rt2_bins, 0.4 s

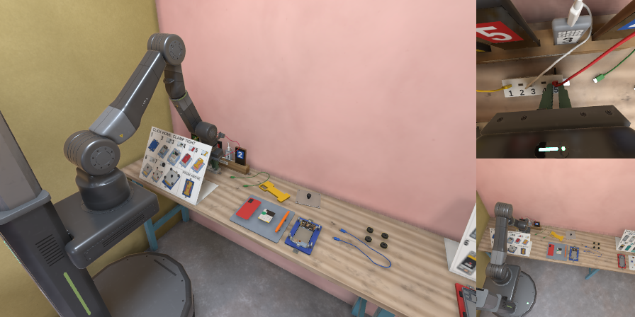R 566 -79 39, 23 0 -97, 0 -100 0, 10. Base. Camera -235 -715 711, 72 45 -52, 54 -84 2

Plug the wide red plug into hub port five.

0 127 128 121 127 132 128 253 128 128 128
